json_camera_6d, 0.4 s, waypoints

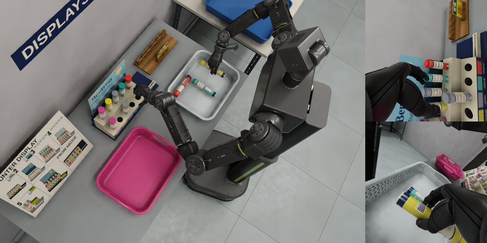R 183 -284 1797, -3 46 89, -44 79 -42, 23, tips 13 22 104, 19 58 105, 5 58 105, -8 34 50, -17 33 45. L -207 -110 1517, -63 37 68, 31 93 -21, 54, tips 12 -6 104, 20 -72 105, 5 -72 105, -8 -34 53, -18 -33 48. Base. Camera 1641, 14 -35 -93
{"right": {"position": [0.183, -0.284, 1.797], "rotation": [0.896, 0.405, -0.183, -0.444, 0.791, -0.421], "gripper": 0.023, "thumb": [0.013, 0.022, 0.104], "index": [0.019, 0.058, 0.105], "middle": [0.005, 0.058, 0.105], "ring": [-0.008, 0.034, 0.050], "little": [-0.017, 0.033, 0.045]}, "left": {"position": [-0.207, -0.110, 1.517], "rotation": [0.708, -0.081, 0.702, 0.312, 0.927, -0.208], "gripper": 0.054, "thumb": [0.012, -0.006, 0.104], "index": [0.020, -0.072, 0.105], "middle": [0.005, -0.072, 0.105], "ring": [-0.008, -0.034, 0.053], "little": [-0.018, -0.033, 0.048]}, "base": [0.000, 0.000, 0.000]}

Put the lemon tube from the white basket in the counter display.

{"right": {"position": [0.171, -0.266, 1.721], "rotation": [0.974, 0.211, 0.088, -0.130, 0.827, -0.547], "gripper": 0.008, "thumb": [0.015, 0.046, 0.096], "index": [0.018, 0.045, 0.102], "middle": [0.004, 0.046, 0.101], "ring": [-0.009, 0.034, 0.048], "little": [-0.017, 0.034, 0.043]}, "left": {"position": [-0.142, -0.117, 1.476], "rotation": [0.750, 0.167, 0.640, -0.058, 0.980, -0.188], "gripper": 0.054, "thumb": [0.012, -0.006, 0.104], "index": [0.020, -0.072, 0.105], "middle": [0.005, -0.072, 0.105], "ring": [-0.008, -0.034, 0.055], "little": [-0.018, -0.032, 0.049]}, "base": [0.000, 0.000, 0.000]}
